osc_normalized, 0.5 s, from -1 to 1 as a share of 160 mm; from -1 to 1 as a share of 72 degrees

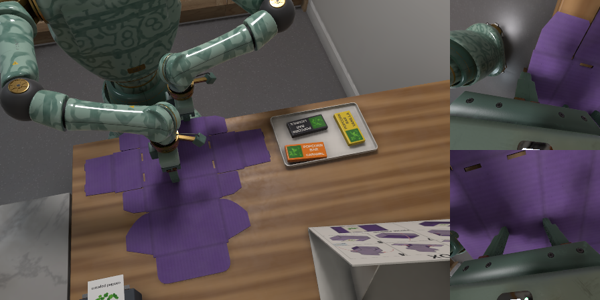R 561 -12 15, 0 0 -100, 98 -20 0, 72. L 421 79 15, -4 1 -100, 98 -21 -4, 0. Base. Camera 1046 -54 876, -47 19 -86, 40 91 -2

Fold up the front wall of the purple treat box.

[0.000, -0.001, 0.006, 0.000, 0.000, 0.000, -0.31, -0.091, 0.022, 0.036, 0.000, 0.000, 0.000, 1.00, 0.000, 0.000, 0.000]
